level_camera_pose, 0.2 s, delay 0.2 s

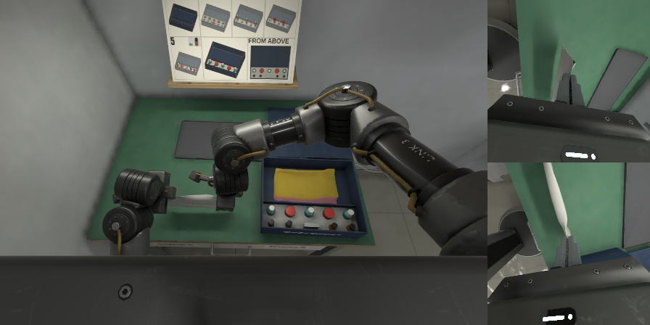R -63 663 262, -15 98 16, 3 -16 99, 2. L -232 662 265, 0 96 28, 3 -28 96, 2. Base. Head 0 60. Camera 819, 0 87 50, 100 0 0
R484666316485598516503484599002 L442666316500596528503472596002 B500500500 E500500

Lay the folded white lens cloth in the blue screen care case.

R484668312485598516501484599000 L442668312500596526501474596000 E501500
